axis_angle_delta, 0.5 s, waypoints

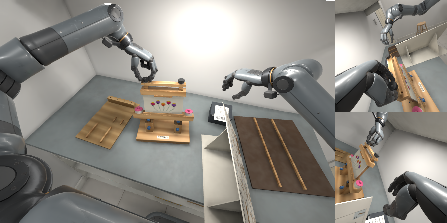R 625 -95 297, 15 21 -97, 58 77 26, 34, tips 17 22 123, 26 72 125, 6 73 125, -15 72 121. L 574 259 327, -17 -4 -98, -40 92 3, 23, tips 17 -28 123, 25 -69 125, 6 -66 124, -13 -41 59. Base. Head 17 49. Camera 126 23 683, 63 19 -76, 29 -96 0

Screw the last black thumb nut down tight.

right position: -0.1 0.0 0.1; gripper: 3.5; thumb: 0.0 -0.1 0.0; index: 0.0 0.0 0.0; middle: 0.0 0.0 0.0; ring: 0.0 0.0 0.0
left position: -0.1 -0.3 0.1; rotation: 0.18 0.04 0.98 57.2; gripper: 3.3; thumb: 0.0 0.4 0.1; index: 0.0 -0.2 0.0; middle: 0.0 -0.5 0.1; ring: 0.0 0.0 0.7
